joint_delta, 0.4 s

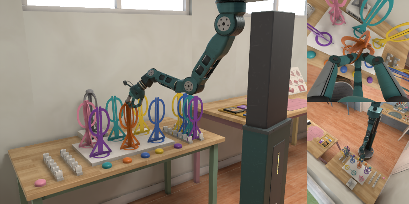R joints -5 27 78 34 -64 88, 671 88 1020, 58 -10 -81, -18 -98 -1, 0, tips 0 -11 152, 6 3 151, -6 3 150. Torso joints 831. Base. Camera -618 1148 1416, 70 -68 -22, -70 -72 -2

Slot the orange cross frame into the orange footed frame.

R500500474509522482523t502530479i476476475m517486486 B500500500
